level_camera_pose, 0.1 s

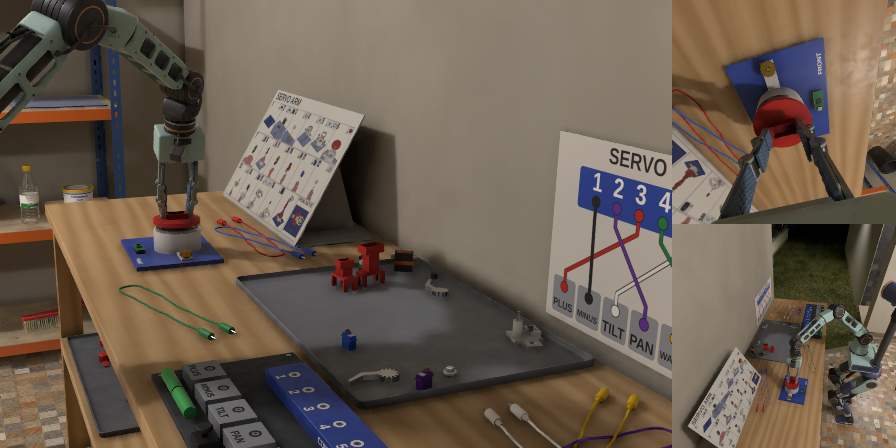R -334 436 1788, -11 96 26, -93 -1 -37, 43. Base. Camera 540, 0 25 97, 100 -1 0
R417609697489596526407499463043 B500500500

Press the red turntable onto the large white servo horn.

R417610697489596526407499463034
